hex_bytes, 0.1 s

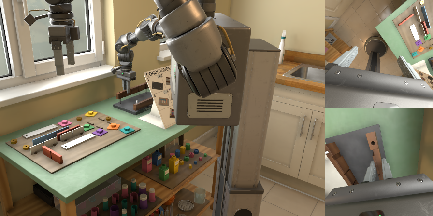R -197 606 1714, 0 100 0, -78 0 62, 17. L -281 241 896, 0 100 0, -2 0 100, 110. Base. Camera 693, 1 38 92, 100 -2 0

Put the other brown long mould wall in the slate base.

80C7F9803800800800FFB800800800800800800000800800800
